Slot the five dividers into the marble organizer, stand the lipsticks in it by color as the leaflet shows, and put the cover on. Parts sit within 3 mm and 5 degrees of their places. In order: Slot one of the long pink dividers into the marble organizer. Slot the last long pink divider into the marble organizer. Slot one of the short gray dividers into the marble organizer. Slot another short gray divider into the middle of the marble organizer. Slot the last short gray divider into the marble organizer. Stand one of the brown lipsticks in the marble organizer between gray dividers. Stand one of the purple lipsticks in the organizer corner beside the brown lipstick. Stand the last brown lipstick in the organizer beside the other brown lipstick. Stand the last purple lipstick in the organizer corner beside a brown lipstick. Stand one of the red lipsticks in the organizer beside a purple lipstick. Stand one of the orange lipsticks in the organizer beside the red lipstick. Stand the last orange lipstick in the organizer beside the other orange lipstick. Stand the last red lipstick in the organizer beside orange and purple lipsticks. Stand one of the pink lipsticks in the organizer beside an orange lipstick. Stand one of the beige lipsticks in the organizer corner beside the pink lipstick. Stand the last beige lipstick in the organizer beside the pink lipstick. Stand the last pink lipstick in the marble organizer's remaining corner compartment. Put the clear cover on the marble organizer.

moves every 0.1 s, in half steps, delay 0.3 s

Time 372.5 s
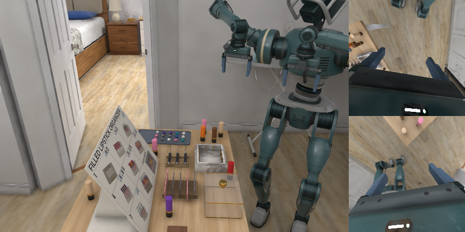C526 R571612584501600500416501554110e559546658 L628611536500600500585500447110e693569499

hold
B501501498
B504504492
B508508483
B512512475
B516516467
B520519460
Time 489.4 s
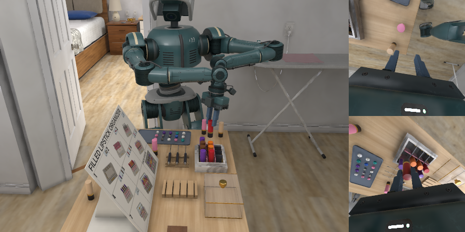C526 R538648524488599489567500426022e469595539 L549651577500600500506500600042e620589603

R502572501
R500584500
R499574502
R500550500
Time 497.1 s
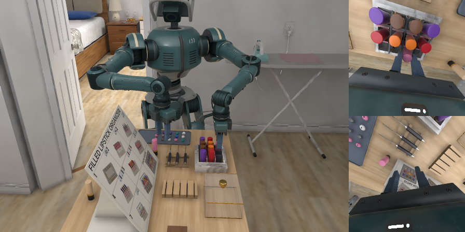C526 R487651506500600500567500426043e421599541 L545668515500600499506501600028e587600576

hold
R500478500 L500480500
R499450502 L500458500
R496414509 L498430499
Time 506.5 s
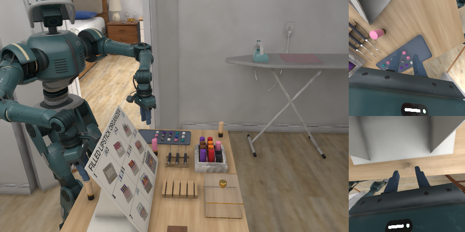C526 R424660455521598502507501400043e344604486 L466655548500600500440500580033e459594622

R500512500
R500526500
R500540500
R501546498500500500489
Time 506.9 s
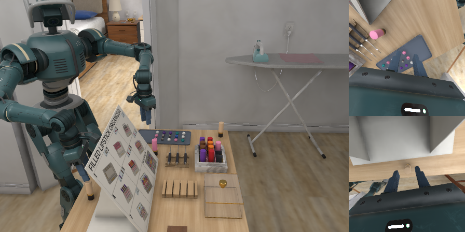C526 R424660455522598501506500400043e343604485 L466655548500600500440500580033e459594622

R501540498
R500526500
R500512500
hold
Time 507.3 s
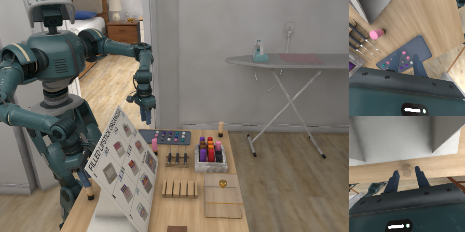C526 R424668455522598501506500400039e344607486 L466655548500600500440500580033e459594622

R500500500
R500500500500498500481
hold
R500500500500500500500
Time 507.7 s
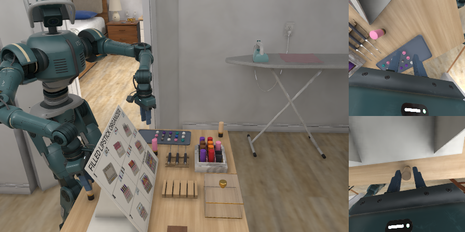C526 R424671455522598501506500400032e344609487 L466655548500600500440500580033e459594622

hold
hold
hold
R499480502 L493488512500500500509
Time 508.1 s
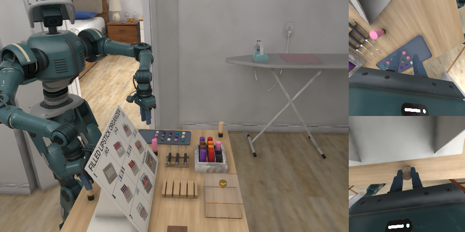C526 R424671455522598501507500400022e345609487 L466655548500600500440500580033e459594622

R493458506 L485476531500496500500
R476432521500498500500 L473474556500474500500
R459418537499492502500 L460482576500450500500
R450416557498478504500 L455490583500436500500
R453426578498464504500e444466490 L458496582502430501500
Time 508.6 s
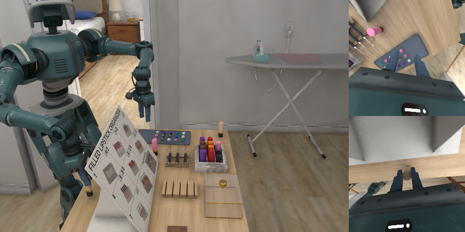C526 R423665456522598501507500400022e343607486 L464652552500600500438500578042e461592626

R462446597500452506500 L459500578502426501500
R470464609500444506500 L460502576502426501500
R480478617500436504500 L458506580501430503500
R486488622500432504500 L458510580501438503500
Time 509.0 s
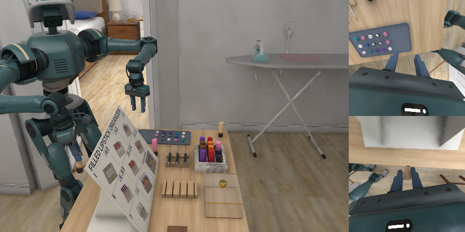C526 R413648470520598503526498404022e330600483 L455650570501600500409501540042e466590642

R489494625503430503500 L468518562502458501500
R490494624504432502500 L480522537502480501500
R489494621504434502500 L491516518
R489494621504438500500 L498506506500498500500
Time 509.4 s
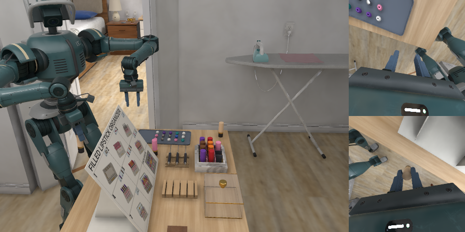C526 R409644495513599511568499426022e327599483 L446651586500600500400500493042e467591657

R490492619505444498500
R491492611505454498500 L500500500
R493494586504470500500e541498506
R497498555503484499500
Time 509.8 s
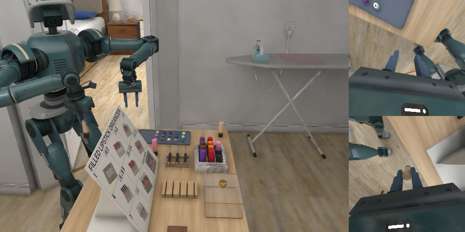C526 R407642522506598518594500466022e334600483 L445654590500600500401500487042e467592662

R497500527503492499500
R499500508
hold
hold
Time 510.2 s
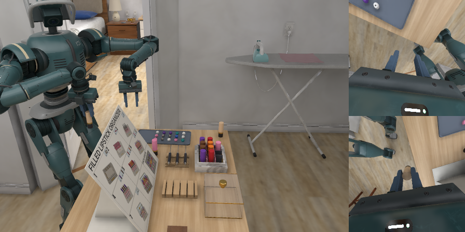C526 R406641538503598521599500486022e342600485 L445654590500600500401500487042e467592662

hold
B500502499
B500505497
B500508494
B501512492
B501515490
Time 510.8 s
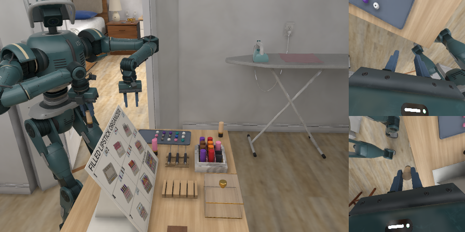C526 R406641538503598522599500486022e343600485 L445654590500600500401500487042e467592662

B501518488
B501521486
B501524484
B502527482
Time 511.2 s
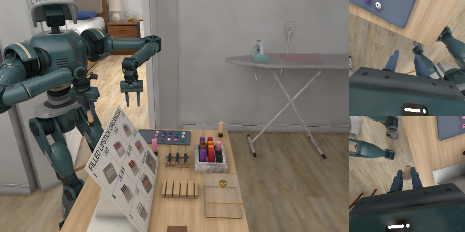C526 R407641541504598522599500484022e342600489 L447654591500600500401500490042e471592663

B502529480
B502531479
B502533478
B502535477
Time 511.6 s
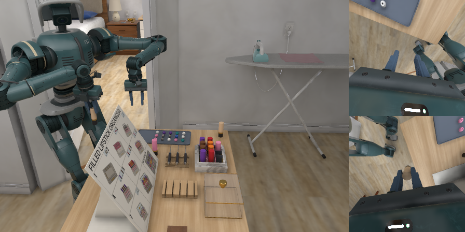C526 R410641547505598522598500479022e342600498 L452654595500600500400500495042e479592665

B502537475
B503537475
B503538474
B503538474
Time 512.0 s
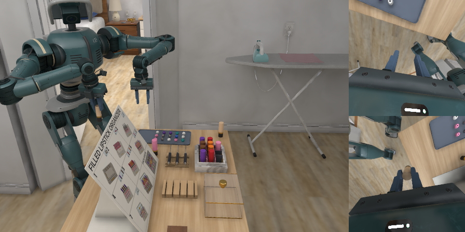C526 R414641554506598521596500473022e343600510 L459654599500600500400500501042e491592667

B502539474
B502539474
B502539474
B503538474
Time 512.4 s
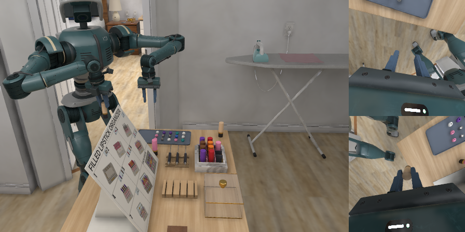C526 R419641562508598521594500465022e345600523 L468654604500600500400500509042e505592669

R500500500 B503536475
B503535476
B502534478
B502532479
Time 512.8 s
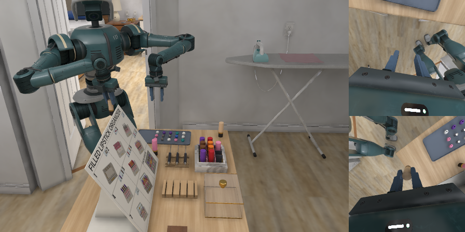C526 R425641570509598520591500458022e348600537 L477654608500600500401500517042e519592670

B501530480
B501527481
B502525483
B502522485
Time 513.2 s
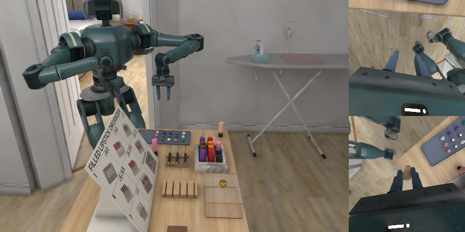C526 R431641577511598519587500452022e352600549 L485654611500600500403500524042e532592670

B501519487
B500516489
B500513491
B501510494
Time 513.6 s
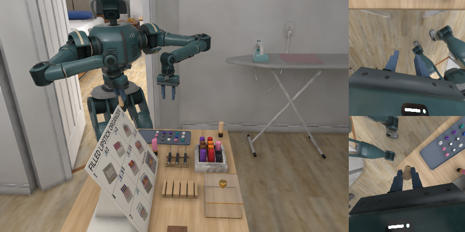C526 R435641581512598519585500447022e356600558 L492654612500600500404500529042e541592669

B501506496
hold
B502502498
B507506496
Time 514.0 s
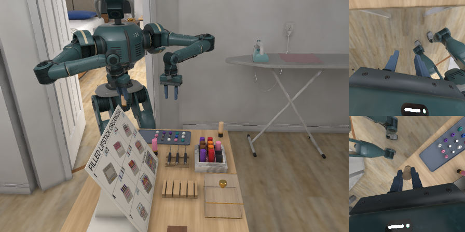C526 R438641584512598518583500445022e357600563 L495654613500600500405500531042e546592668

B514512493
B520517490
B525522487
B530525484
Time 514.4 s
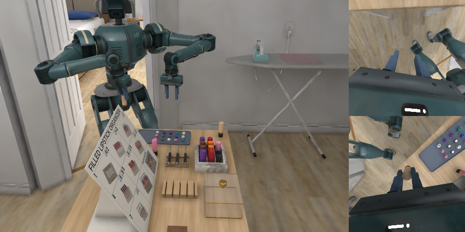C526 R439641583513598518583500444022e358600563 L496654612500600500405500532042e548592667

B535528481
B539531479
B541534478
B543535478
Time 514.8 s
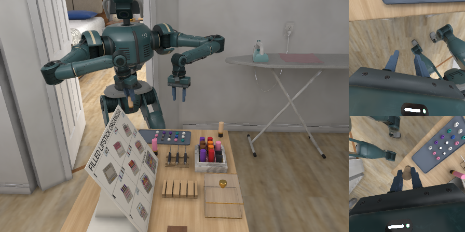C526 R448641578513598518581500441022e367600561 L507654605500600500407500536042e560592657

B544535477
B544535477
B543535477
B541534478
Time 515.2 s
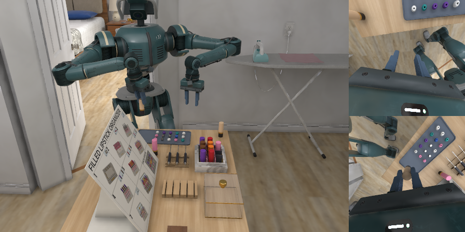C526 R463641568514598517577500436022e381600556 L523654591500600500409500542042e580592640

B538532480
B534528482
B530525484
B526521486
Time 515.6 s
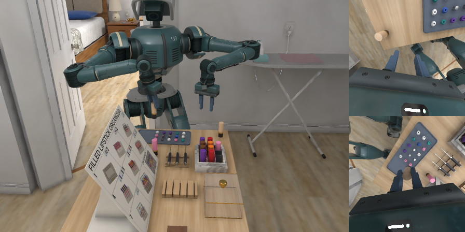C526 R478641557515598516572500431022e395600551 L540654575500600500412500548042e600592620

B520517489
B514512492
B508506496
hold
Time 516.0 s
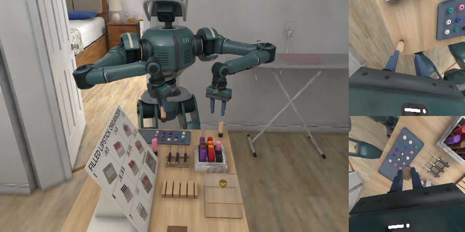C526 R489641548516598515568500427022e406600546 L551654564500600500415500552042e613592606

hold
hold
hold
hold
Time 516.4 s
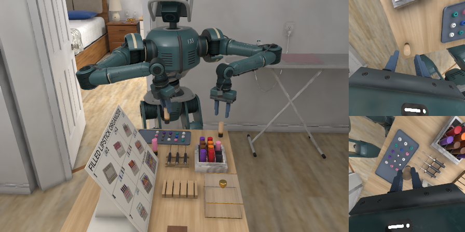C526 R492641545516598515567500426022e408600544 L554654560500600500416500554042e617592601

hold
hold
R520500493 L503486503
R543502485 L508474508
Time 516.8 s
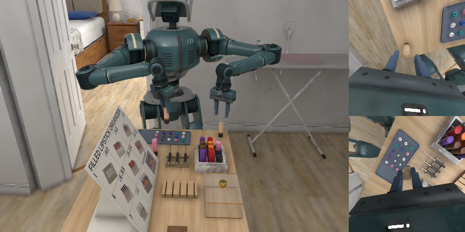C526 R491641545516598515567500426022e408600545 L554654560500600500416500554042e617592601

R572502473 L528468522
R595504463 L549472540
R607504460 L560486549500502500500
R612504460 L560502549
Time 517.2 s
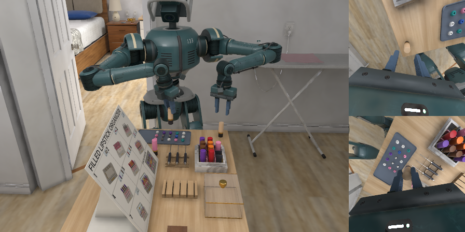C526 R496641544516598515567500426022e413601542 L555651561500600500416500554042e618591602

R613504458 L542516535
R613506458499502497500 L520522519
R611508457 L506516507
R600512461498502499500
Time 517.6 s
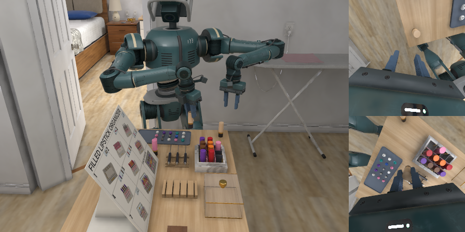C526 R521643534516598515567501426022e435601536 L568648571500600499416500554042e626590617

R574520472
R542524483
R516518492
hold
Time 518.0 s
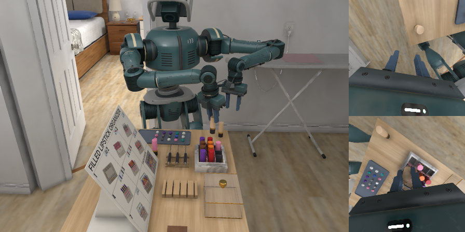C526 R543645526516598515567501426022e460600537 L569651572500600500416500554042e627591620

hold
hold
hold
hold
hold
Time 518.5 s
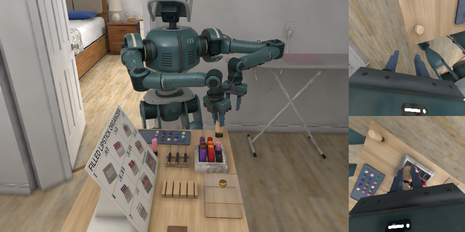C526 R547648525516598514567500425022e466600538 L569651572500600500416500554042e627591620

R501520498
R501546498
R500572500
R501582498501502498500
R500572500
R500550500500500500500
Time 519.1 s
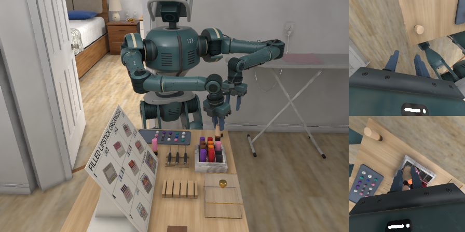C526 R547655525516598515567500425022e466603539 L569651572500600500416500554042e627591620

R500526500
R500510500500500500511
hold
R498502499
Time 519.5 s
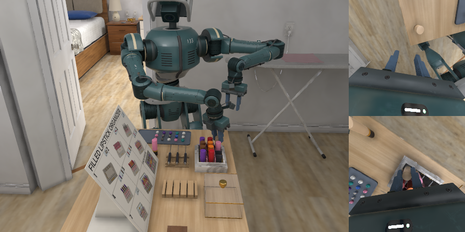C526 R547668525517597515566500425022e466610540 L569651572500600500416500554042e627591620

hold
R500500500
hold
hold
R500480500
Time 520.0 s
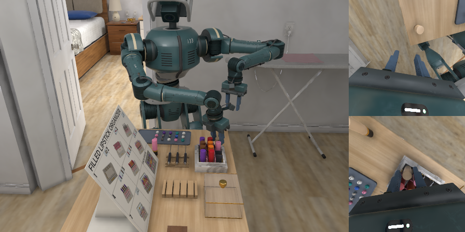C526 R547669525517597515566500425033e466611541 L569651572500600500416500554042e627591620

R498456499 L498502499
R486428498499500502500 L485504489
R468412498498500504500 L468508478
R435422495495500507500 L449516462
R404444491491500511500 L437524453e461504421
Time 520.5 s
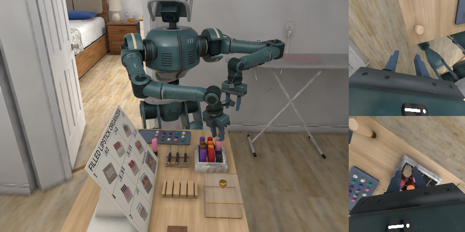C526 R546663525517597515566500425033e466608540 L569651572500600500416500554042e627591620

R384472487488500514500 L446528463e462506435
R378492486487500516500 L470526479e476514464
R379504489488500514500 L488518493
R389510491490500513500
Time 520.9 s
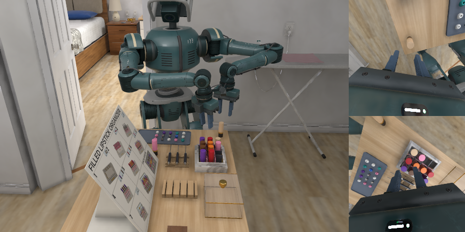C526 R530648523511599509566500425033e454600536 L557655564500600500416500554042e621593607

R419520492494500508500
R452524495
R481516499
hold
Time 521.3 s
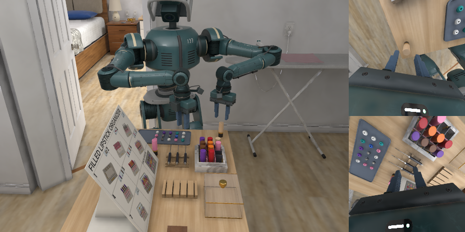C526 R506648520501600501566500425033e433598536 L555658562500600500416500554042e618595602

R500502500499500502500
hold
L500502500
L500512500
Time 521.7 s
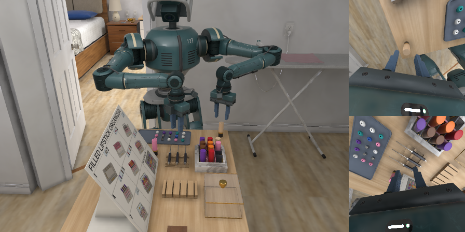C526 R502651520501600500566500425033e428599537 L555658562500600500416500554042e618595602

L500526500
L501538498
L501546498500502500489
L500538500
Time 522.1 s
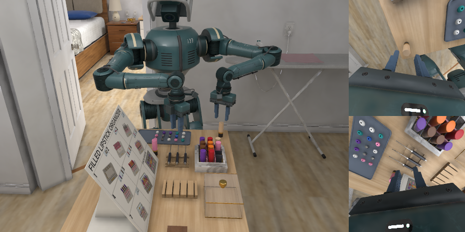C526 R502651520500600500566500425033e428599537 L555660562500600500416500554042e618595602

L499526502500500500500
L500512500
hold
hold
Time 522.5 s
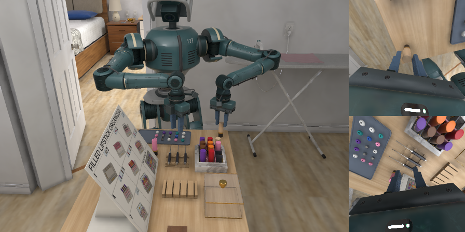C526 R502651520500600500566500425033e428599537 L555669562500600500416500555031e617599602

L500500500500500500482
hold
hold
hold
hold
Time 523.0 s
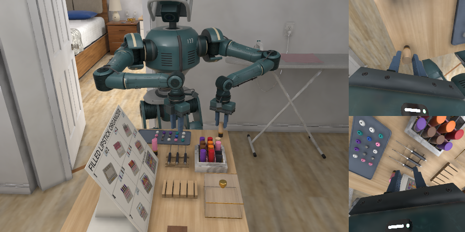C526 R502651520500600500566500425033e428599537 L555670562500600500416500555026e617600602

hold
L500482500
L499458497
L499428491500496500500
L497406481500490500500
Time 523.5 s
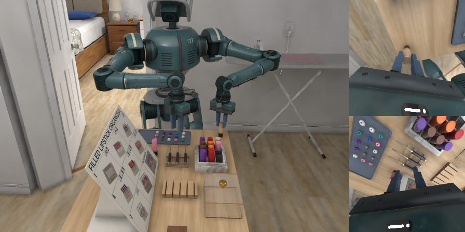C526 R502651520500600500566500425033e428599537 L555670562500600500416500555022e617600602

L492406456500470500500e485452474
L489418433503448499500e469454459
L486444414503436499500
L484470407500432500500
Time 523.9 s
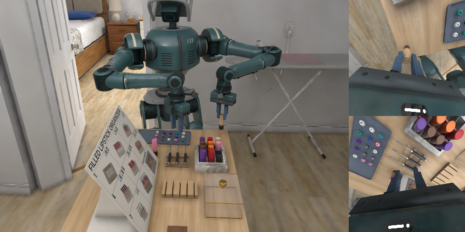C526 R502651520500600500566500425033e428599537 L555655560500600499414500552022e618594602

R500498500 L483490404498428499500
L485498405499428497500
L484502403499428497500
L483504400498430499500
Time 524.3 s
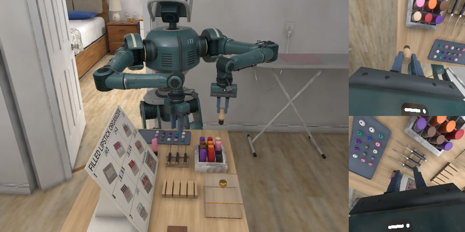C526 R502651520500600500566500425033e428600537 L551642543500600501400499510022e609587591

L484508398498436499500
L485512401498446499500
L488522428496466498500
L495526459496486498500
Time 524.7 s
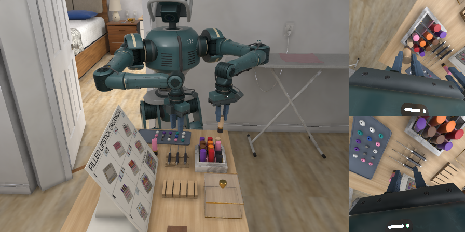C526 R502651520500600500566500425033e428600537 L548642522500600501410500457022e595587580

L501518483498496499500
hold
hold
L500502500
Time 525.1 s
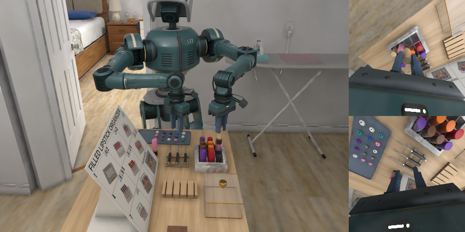C526 R502651520500600500566500425033e428600537 L545645506500600500425500434022e580589573

hold
hold
hold
L499522502
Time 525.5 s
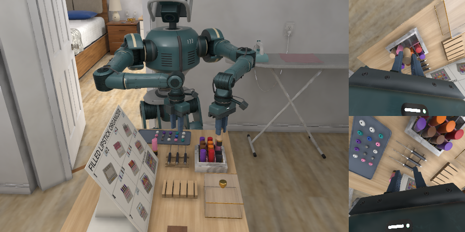C526 R502651520500600500566500425033e428600537 L545646506500600500425500434022e579590573

L498546504499500497500
L499572502
L500584500
L500574500
L500550500
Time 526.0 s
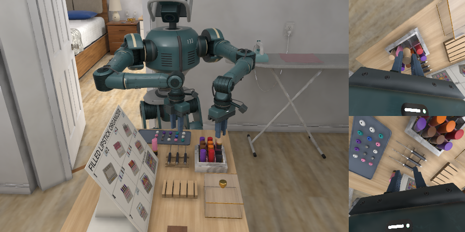C526 R502651520500600500566500425033e428600537 L545651506500600500425500434022e579592573

L502526501
L500512500500500500511
hold
hold
